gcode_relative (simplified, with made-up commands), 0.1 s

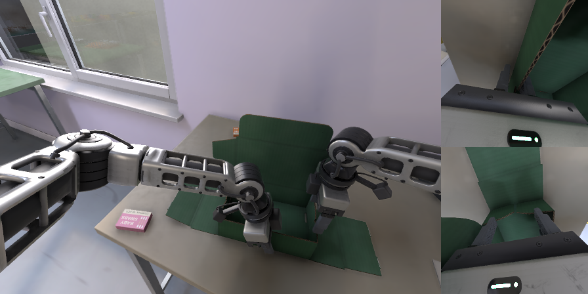R 474 -135 83, 1 0 -100, -100 2 -1, 80. L 396 -31 29, -2 -34 -94, 100 -2 -2, 20. Base. Camera 122 22 528, 76 20 -62, 25 -97 0

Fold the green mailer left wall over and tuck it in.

T1 G91 G1 X0.0 Y0.0 Z0.0 A0.0 B0.0 C0.0 S79.9
T2 G91 G1 X0.3 Y5.9 Z20.7 A1.7 B-0.3 C-0.3 S19.6
